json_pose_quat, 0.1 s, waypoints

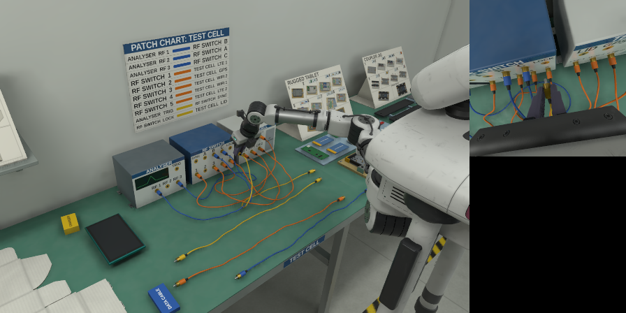R 898 -47 917, 42 1 -91, 2 -100 0, 13. Base. Camera -65 755 1666, 66 -54 -52, -62 -78 2
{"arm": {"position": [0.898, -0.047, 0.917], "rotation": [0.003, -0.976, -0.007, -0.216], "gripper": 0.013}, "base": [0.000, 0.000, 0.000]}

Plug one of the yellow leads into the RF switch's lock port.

{"arm": {"position": [0.903, -0.046, 0.913], "rotation": [0.003, -0.976, -0.009, -0.219], "gripper": 0.000}, "base": [0.000, -0.001, 0.000]}
